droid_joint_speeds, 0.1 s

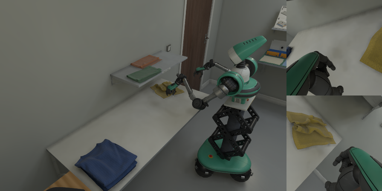R joints 25 45 -18 127 36 -79 25, 491 -192 149, 13 2 -99, 96 25 13, 28, tips 15 17 125, 15 76 125, 6 44 74, -10 40 66, -21 39 60. L joints 42 21 -31 96 -2 -105 68, 571 223 95, 1 2 -100, -68 -74 -2, 28, tips 15 -17 125, 15 -77 126, 6 -44 75, -10 -40 66, -22 -39 60. Torso joints 261. Base. Camera -336 1728 1170, 55 -65 -53, -77 -63 -2

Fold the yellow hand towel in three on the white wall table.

[0.02, -0.01, -0.02, 0.01, -0.02, -0.02, 0.01, 0.71, 0.000, 0.000, 0.000, 0.000, 0.000, 0.000, 0.000, 0.000, 0.000, 0.000, 0.000, 0.000, 0.000, 0.000, 0.000, 0.31, -0.37, -0.03, -0.87, -0.12, 0.21, 0.25, 0.71, 0.000, 0.000, 0.000, 0.000, 0.000, 0.000, 0.000, 0.000, 0.000, 0.000, 0.000, 0.000, 0.000, 0.000, 0.000, 0.000, 0.000, 0.000, 0.00]
